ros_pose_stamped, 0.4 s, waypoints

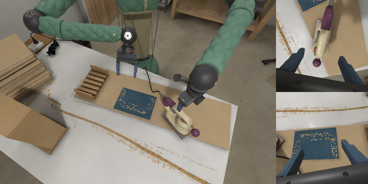R 749 -124 1012, 62 -16 -77, -26 -97 -1, 89. L 989 151 1069, 0 0 -100, -51 86 0, 81. Base. Camera 1246 -76 1669, -49 1 -87, 8 100 -3
right_pose: {position: {x: 0.7493, y: -0.1240, z: 1.0125}, orientation: {x: 0.932, y: -0.124, z: 0.338, w: 0.041}}
right_gripper: {position: 0.0892}
left_pose: {position: {x: 0.9885, y: 0.1510, z: 1.0686}, orientation: {x: -0.265, y: 0.964, z: 0.000, w: 0.001}}
left_gripper: {position: 0.0808}
base: {forward: 0.0000, left: 0.0000, turn_left: 0.000}

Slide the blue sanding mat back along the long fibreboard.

right_pose: {position: {x: 0.7495, y: -0.1231, z: 1.0120}, orientation: {x: 0.932, y: -0.124, z: 0.338, w: 0.041}}
left_pose: {position: {x: 0.9885, y: 0.1510, z: 1.0806}, orientation: {x: -0.262, y: 0.965, z: 0.001, w: 0.002}}
left_gripper: {position: 0.0799}
base: {forward: -0.0001, left: -0.0001, turn_left: 0.000}
